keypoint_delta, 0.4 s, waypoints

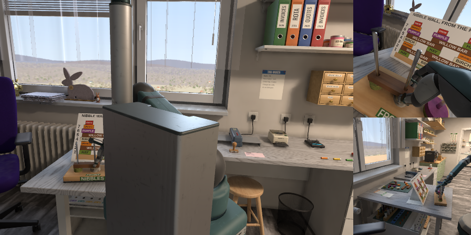R -394 518 1093, -41 91 -5, -13 0 99, 26, tips 22 17 126, 22 59 125, 7 59 124. Base. Camera 1341, 1 23 97, 100 -4 0

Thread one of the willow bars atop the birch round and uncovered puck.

R497494493501500474495500530t495492498i501521500m500520501 B500500500
